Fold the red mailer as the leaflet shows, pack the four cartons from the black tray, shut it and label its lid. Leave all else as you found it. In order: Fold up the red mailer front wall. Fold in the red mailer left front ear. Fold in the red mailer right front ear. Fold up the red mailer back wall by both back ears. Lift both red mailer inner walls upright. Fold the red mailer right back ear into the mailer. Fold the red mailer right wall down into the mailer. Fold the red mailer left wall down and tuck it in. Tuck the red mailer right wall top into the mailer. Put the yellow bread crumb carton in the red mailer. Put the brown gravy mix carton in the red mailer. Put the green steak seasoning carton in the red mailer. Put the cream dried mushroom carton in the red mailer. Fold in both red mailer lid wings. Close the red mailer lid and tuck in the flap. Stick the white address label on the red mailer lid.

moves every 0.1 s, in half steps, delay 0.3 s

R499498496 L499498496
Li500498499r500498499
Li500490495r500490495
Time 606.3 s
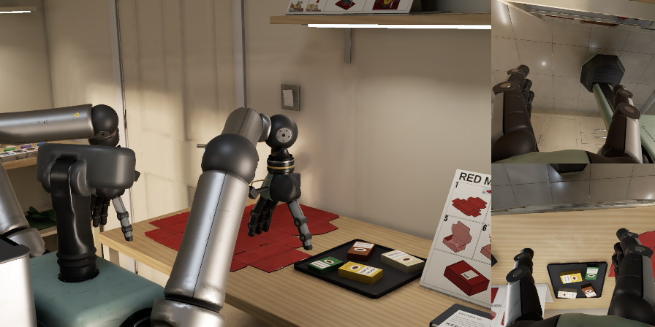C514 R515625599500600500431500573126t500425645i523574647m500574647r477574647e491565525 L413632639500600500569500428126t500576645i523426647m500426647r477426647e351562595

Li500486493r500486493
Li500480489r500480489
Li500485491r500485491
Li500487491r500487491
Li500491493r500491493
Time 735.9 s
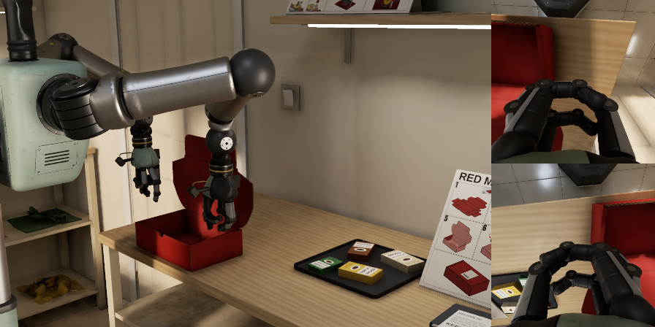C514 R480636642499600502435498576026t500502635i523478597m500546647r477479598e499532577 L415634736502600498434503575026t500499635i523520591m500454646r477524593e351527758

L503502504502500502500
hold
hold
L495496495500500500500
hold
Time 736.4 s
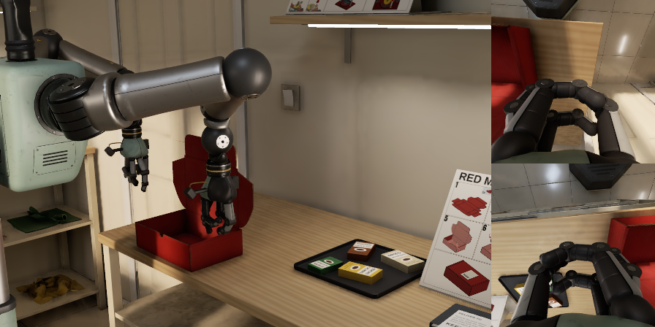C514 R481635636500600500434500575026t500502635i523478597m500546647r477479598e499532572 L412632741500600500434500575026t500499635i523520591m500454646r477524593e348526758

R498498498
R498498498
hold
hold
R498498498
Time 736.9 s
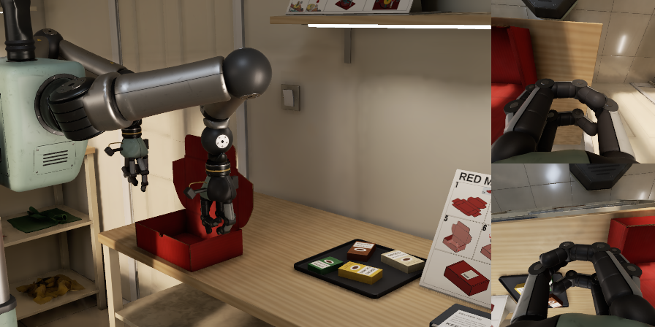C514 R481635636500600500434500575026t500502635i523478597m500546647r477479598e499532572 L412632740500600500434500575026t500499635i523520591m500454646r477524593e348526758

Rt500500499i500500501r500500501
Rt500490506i500505515m500504501r500504515
Rt500467515i500528542m500513502r500528542
Rt500440514i500570550m500521501r500561551
Rt500438506i500585534m500519500r500587533
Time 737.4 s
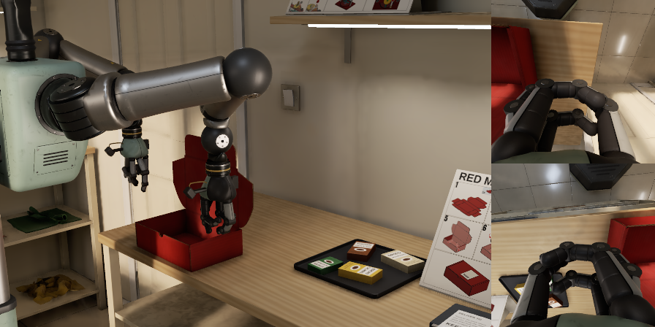C514 R481635636500600500434500575033t500498638i523480606m500548647r477480606e499532571 L412632740500600500434500575026t500499635i523520591m500454646r477524593e348526758

Rt500450496i500563511m500514498r500565511
Rt500470493i500535496m500509498r500541495
Ri500518495r500518495
Ri500511497
B500499501
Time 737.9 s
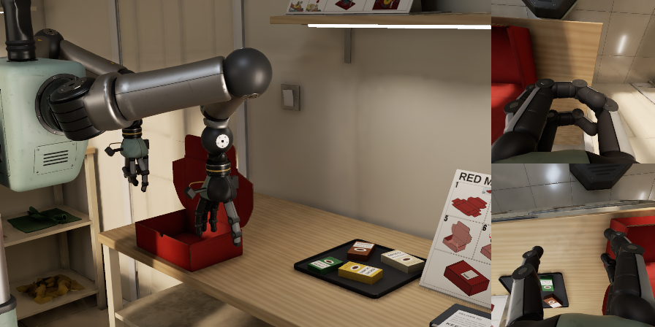C514 R481635636500600500434500575126t500429647i523566649m500572647r477567649e499532572 L412632740500600500434500575026t500499635i523520591m500454646r477524593e348526758

B500494508
B499484521
Rt500499500 B498473535
B498463548
B498454559
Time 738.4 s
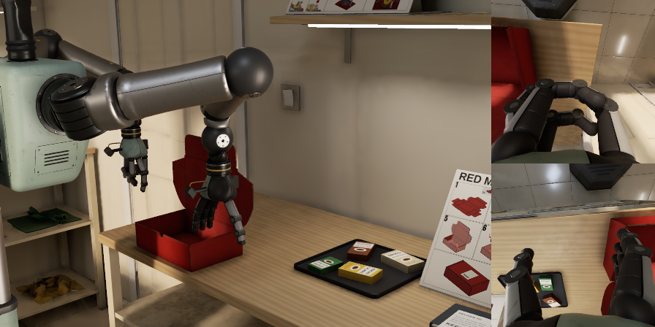C514 R481635638500600500432500573126t500425645i523574647m500574647r477573647e502532573 L409632740500600500432500573026t500499635i523520591m500454646r477524593e346526755

B498448567
B499446570
B499445572
B499447570
B499452564
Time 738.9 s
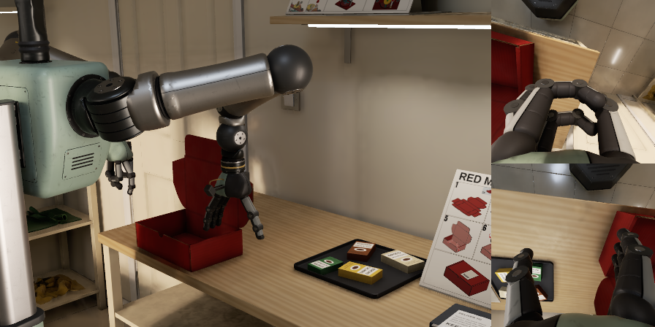C514 R492635644500600500417500556126t500424645i523574647m500574647r477573647e525532587 L399632728500600500417500556026t500499635i523520591m500454646r477524593e333526730

B499458555
B498466544
B498476531
B499487517
hold
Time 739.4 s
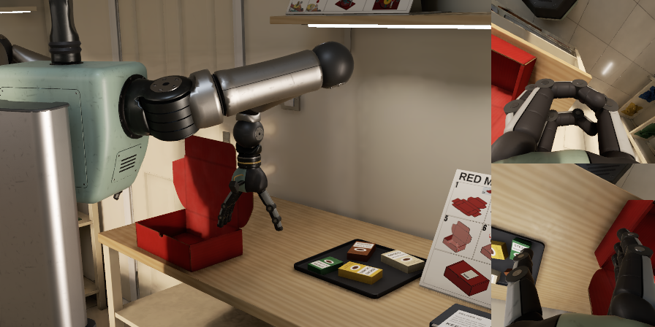C514 R501635655500600500406500535126t500424645i523574647m500574647r477573647e545532606 L390632714500600500406500535026t500499635i523520591m500454646r477524593e326526702

hold
L496500501
hold
hold
hold
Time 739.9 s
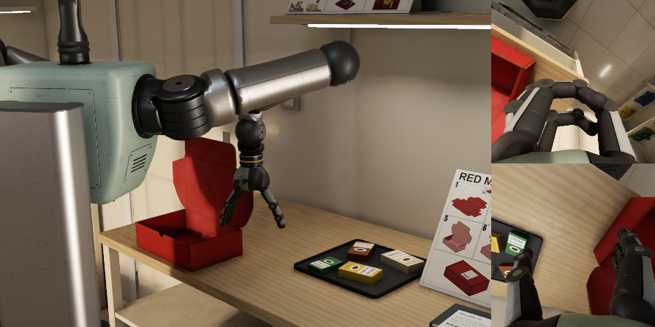C514 R500635657500600500406500533126t500424645i523574647m500574647r477573647e547532609 L388632714500600500406500533026t500499635i523520591m500454646r477524593e325526698

hold
hold
hold
R545504489500476500500t500502500i500498500m500498500r500499500
R592510478500450500500t500505500i500495500m500495500r500495500
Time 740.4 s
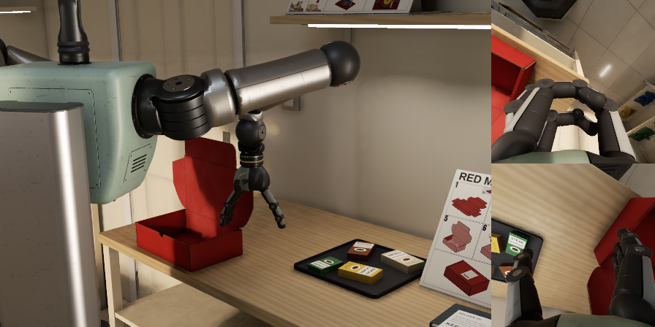C514 R500635656500600500406500533126t500424645i523574647m500574647r477573647e547532609 L389632713500600500406500533026t500499635i523520591m500454646r477524593e325526698

R613512472500442500500t500508500i500492500m500492500r500492500
R611512472502442500500t500510500i500490500m500490500r500490500e516516424
R607512475502440500500t500510500i500490500m500489500r500490500e511522431
R608510477500440498500t500509500i500489500m500489500r500490500e510532437
R607510475500440498500t500507500i500489500m500489500r500490500e505528450
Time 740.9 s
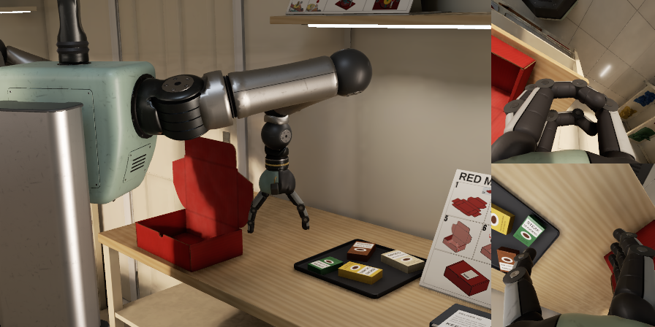C514 R522637651499600500400499494115t500432645i523565647m500565647r477565647e553537591 L389632713500600500406500533026t500499635i523520591m500454646r477524593e325526698

R607512475500440498500t500506500i500489500m500489500r500490500e501512463
R603512476500442498500t500506500i500489500m500490500r500490500e501516473
R601508476500444498500t500507500i500496500m500496500r500497500e502518477
R589508477500450498500t500508500i500496500m500496500r500496500
R574506484502458498500t500509500r500497500
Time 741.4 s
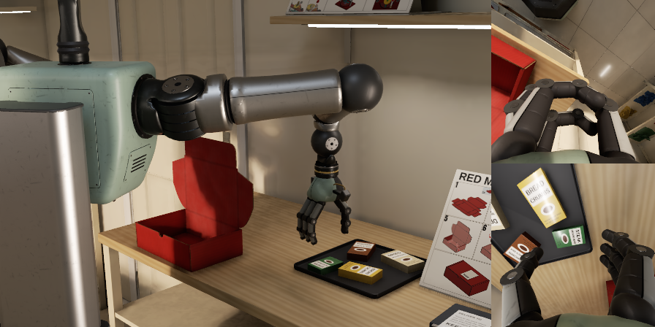C514 R555641645499600500422499438086t500444646i523547647m500547647r477549647e554543577 L389632713500600500406500533026t500499635i523520591m500454646r477524593e325526698

R541502490502476498500t500506500i500495500m500495500r500495500
R509500496500492498500t500499500i500499500m500499500r500500499
Rt500500499r500499500
Rt500501500i500499500m500500499r500499500
Rt500515499i500493500m500493500r500492500
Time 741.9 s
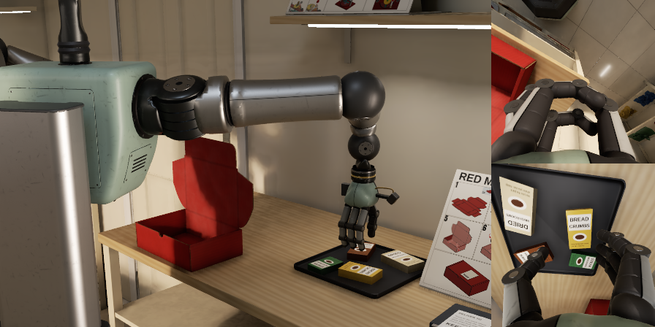C514 R569643642500600500439500421075t500451646i523544647m500544647r477545647e554545574 L389632713500600500406500533026t500499635i523520591m500454646r477524593e325526698

Rt500501500i500501500m500501500r500499500
R498498500t500500499r500501500
hold
R496498501r500502500
hold
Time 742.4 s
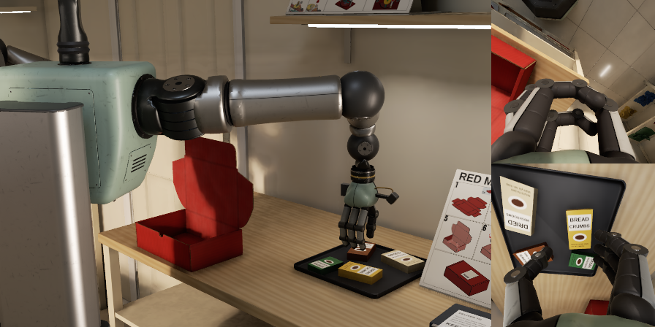C514 R568643642500600500439500421070t500455645i523543647m500543647r477543647e554545575 L389632713500600500406500533026t500499635i523520591m500454646r477524593e325526698

hold
hold
R492532489500502500500t500497501i500503500m500503500r500504500
R488566480500504500500
R490576482500504500500t500498500r500503500e501530506 Le502502502
R494570491
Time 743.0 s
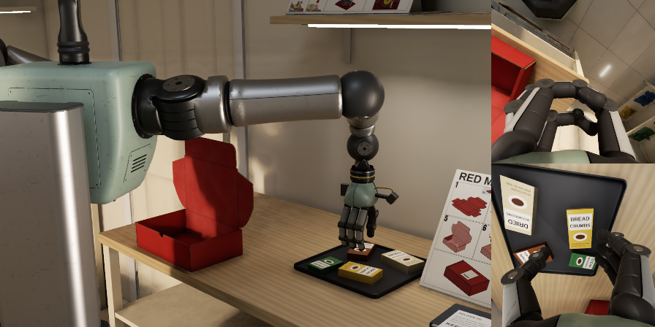C514 R568644642500600500439500421073t500453645i523545647m500545647r477544647e554546575 L389632713500600500406500533026t500499635i523520591m500454646r477524593e325526698

R497554496
R498534500
R498516498
hold
hold
